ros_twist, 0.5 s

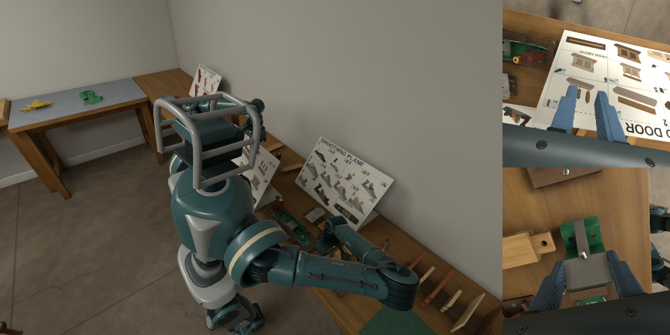R 382 -212 913, -1 0 -100, -100 -2 1, 51. L 349 258 1173, 0 1 -100, 0 100 1, 23. Base. Camera -153 -482 1826, 42 64 -65, 84 -55 0

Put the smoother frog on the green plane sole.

right_twist: {linear: {x: 0.003, y: 0.051, z: 0.109}, angular: {x: 0.00, y: 0.00, z: 0.00}}
right_gripper: {position: 0.041}
left_twist: {linear: {x: 0.000, y: 0.000, z: 0.000}, angular: {x: 0.00, y: 0.00, z: 0.00}}
left_gripper: {position: 0.023}
cmd_vel: {linear: {x: 0.000, y: 0.000}, angular: {z: 0.000}}
